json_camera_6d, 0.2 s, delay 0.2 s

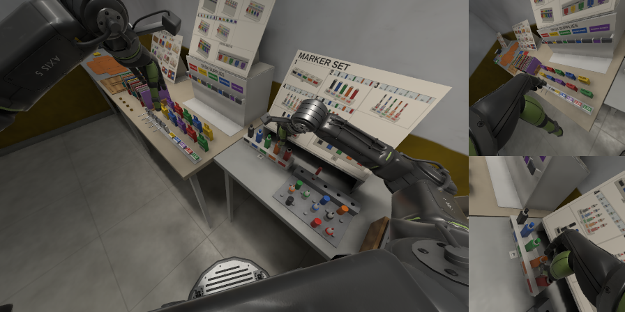R 175 -57 606, 0 64 77, 4 -77 64, 12, tips 15 28 124, 15 66 125, 7 44 70, -10 41 62, -22 41 56. L -211 -171 443, 0 66 75, 21 74 -64, 96, tips 15 12 123, 21 -106 124, 4 -106 125, -13 -107 122, -28 -104 102. Base. Camera 522, 0 -66 -75
{"right": {"position": [0.175, -0.057, 0.606], "rotation": [-0.999, -0.032, 0.026, 0.041, -0.771, 0.636], "gripper": 0.012, "thumb": [0.015, 0.028, 0.124], "index": [0.015, 0.066, 0.125], "middle": [0.007, 0.044, 0.070], "ring": [-0.010, 0.041, 0.062], "little": [-0.022, 0.041, 0.056]}, "left": {"position": [-0.211, -0.171, 0.443], "rotation": [0.977, -0.161, 0.142, 0.215, 0.736, -0.642], "gripper": 0.096, "thumb": [0.015, 0.012, 0.123], "index": [0.021, -0.106, 0.124], "middle": [0.004, -0.106, 0.125], "ring": [-0.013, -0.107, 0.122], "little": [-0.028, -0.104, 0.102]}, "base": [0.000, 0.000, 0.000]}

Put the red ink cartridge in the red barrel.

{"right": {"position": [0.184, -0.063, 0.584], "rotation": [-0.999, 0.028, -0.016, -0.032, -0.770, 0.637], "gripper": 0.013, "thumb": [0.015, 0.028, 0.124], "index": [0.015, 0.066, 0.125], "middle": [0.006, 0.044, 0.073], "ring": [-0.010, 0.041, 0.065], "little": [-0.022, 0.040, 0.058]}, "left": {"position": [-0.212, -0.171, 0.443], "rotation": [0.977, -0.161, 0.142, 0.215, 0.736, -0.642], "gripper": 0.096, "thumb": [0.015, 0.012, 0.123], "index": [0.021, -0.106, 0.124], "middle": [0.004, -0.106, 0.125], "ring": [-0.013, -0.107, 0.122], "little": [-0.028, -0.104, 0.102]}, "base": [0.000, 0.000, 0.000]}
